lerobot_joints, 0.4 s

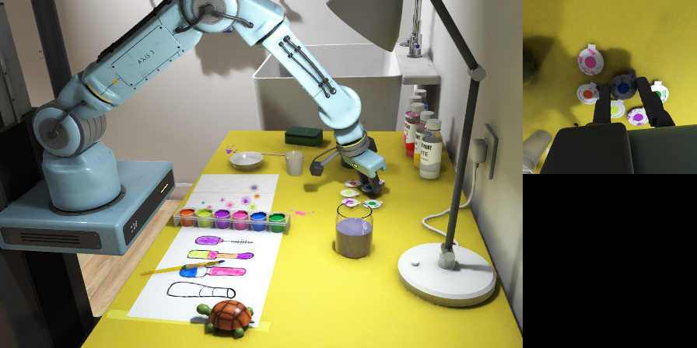R joints 2 50 16 94 -14 23 -26, 669 122 27, 29 20 -94, 57 -82 0, 35. Torso joints 428. Camera 650 -877 510, -19 89 -42, 98 18 -6
{"j1.pos": 1.9, "j2.pos": 49.8, "j3.pos": 16.3, "j4.pos": 93.5, "j5.pos": -14.5, "j6.pos": 22.5, "j7.pos": -25.6, "grip.pos": 49, "t1.pos": 428.0}

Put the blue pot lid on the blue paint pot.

{"j1.pos": 3.4, "j2.pos": 38.5, "j3.pos": 13.3, "j4.pos": 106.7, "j5.pos": -10.6, "j6.pos": 19.2, "j7.pos": -18.9, "grip.pos": 41, "t1.pos": 428.0}
